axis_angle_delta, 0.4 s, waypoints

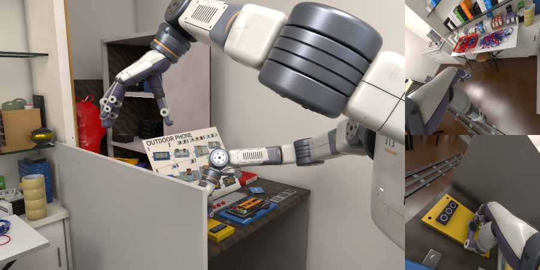R 493 -443 828, 0 0 -100, 69 72 0, 15, tips 17 26 107, 18 66 108, 7 45 63, -10 42 56, -22 42 51. L 618 -93 1225, 0 0 -100, -100 0 0, 96, tips 15 12 123, 21 -106 124, 4 -106 125, -13 -107 122, -28 -104 102. Base. Camera 498 531 1311, -1 -98 -18, -100 1 -1

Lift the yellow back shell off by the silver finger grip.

right position: 0.0 0.0 0.0; rotation: -0.26 0.12 -0.96 0.1; gripper: 2.2; thumb: -0.1 -0.6 0.0; index: -0.1 0.6 0.0; middle: 0.0 0.0 0.1; ring: 0.0 0.0 0.1; little: 0.0 0.0 0.0
left position: 0.0 0.0 0.0
base: 0.0 0.0 0.0
